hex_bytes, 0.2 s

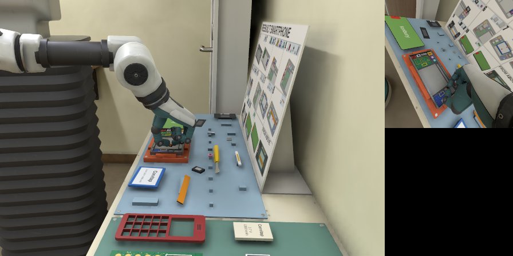R -48 287 669, -13 99 8, 88 7 47, 0, tips 18 34 106, 19 54 108, 7 44 68, -10 41 60, -21 40 55. Base. Camera 1132, 0 34 94, 100 0 0

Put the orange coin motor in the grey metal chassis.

7F780180A800800800FFF800800800800800800800800800800800800800800800800800800
